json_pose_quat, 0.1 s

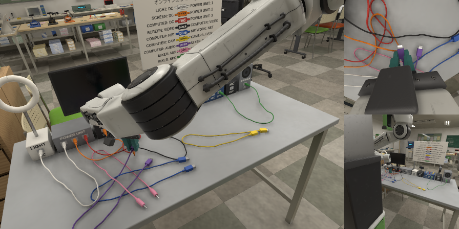R 659 326 865, 16 -13 -98, -63 -77 0, 16. Base. Camera 38 461 1371, 76 -37 -53, -48 -88 -7
{"arm": {"position": [0.659, 0.326, 0.865], "rotation": [0.033, 0.937, -0.334, 0.097], "gripper": 0.016}, "base": [0.000, 0.000, 0.000]}

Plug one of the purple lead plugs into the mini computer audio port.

{"arm": {"position": [0.687, 0.280, 0.886], "rotation": [0.028, 0.960, -0.262, 0.101], "gripper": 0.000}}
